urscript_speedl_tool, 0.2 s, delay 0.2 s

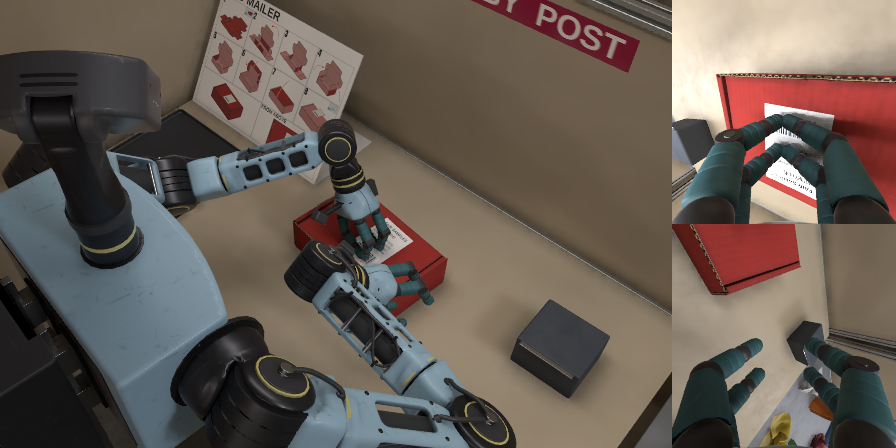R 114 947 653, 66 71 25, 66 -71 26, 44, tips 19 -30 131, 19 30 131, -19 30 131, -19 -30 131. L 60 1029 833, 27 90 -33, -57 43 70, 0, tips 19 4 130, 19 -7 131, -19 -7 131, -19 4 129. Base. Camera 1919, 0 76 65, 100 0 0

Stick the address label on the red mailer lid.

speedl(in_tool([0.000, 0.000, 0.000, 0.00, 0.00, 0.00]), a=5) # right
rq_move(154) # right
set_thumb([0.000, 0.000, 0.000]) # right
set_index([0.000, 0.000, 0.000]) # right
set_middle([0.000, 0.000, 0.000]) # right
set_ring([0.000, 0.000, 0.000]) # right
speedl(in_tool([0.031, 0.063, -0.155, -0.20, -0.01, 0.00]), a=5) # left
rq_move(255) # left
set_thumb([0.000, 0.049, 0.013]) # left
set_index([0.000, -0.052, 0.016]) # left
set_middle([0.000, -0.056, 0.015]) # left
set_ring([0.000, 0.051, 0.014]) # left
set_base([0.000, 0.000, 0.00])
